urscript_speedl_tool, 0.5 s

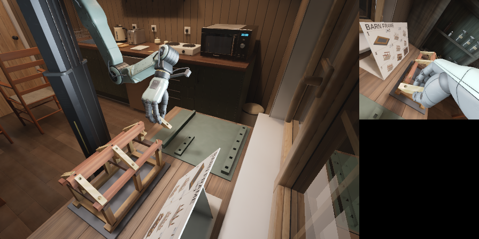R -92 407 594, 2 100 -6, -51 -5 -86, 12, tips 20 40 148, 31 70 150, 9 72 149, -14 46 71. Base. Camera 594, -1 57 82, 100 2 0

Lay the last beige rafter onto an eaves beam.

speedl(in_tool([-0.001, 0.134, 0.020, 0.00, -0.08, -0.01]), a=5)
rq_move(255)
set_thumb([0.000, 0.000, 0.000])
set_index([0.000, 0.000, 0.000])
set_middle([0.000, 0.000, 0.000])
set_ring([0.000, 0.000, 0.000])
set_base([0.000, 0.000, 0.000])
